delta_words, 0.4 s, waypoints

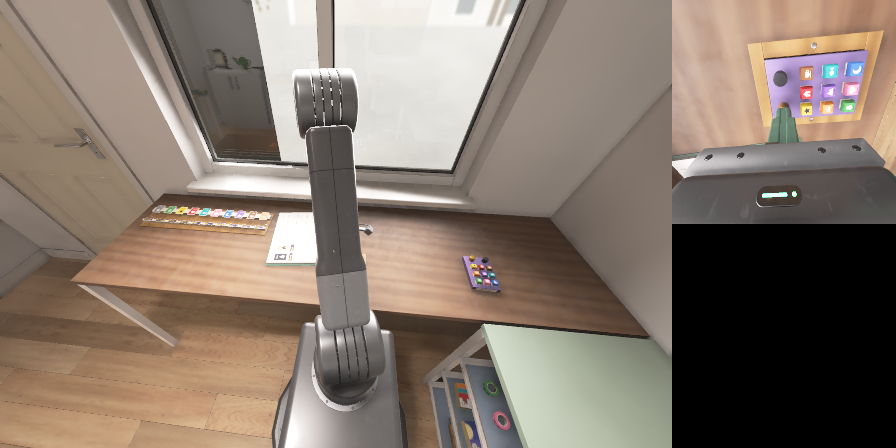R 26 684 538, 0 100 0, -9 0 -100, 0. Base. Camera 739, 0 70 71, 100 0 0

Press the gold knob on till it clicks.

R right 1 down 6 tipaway 0 B500500500
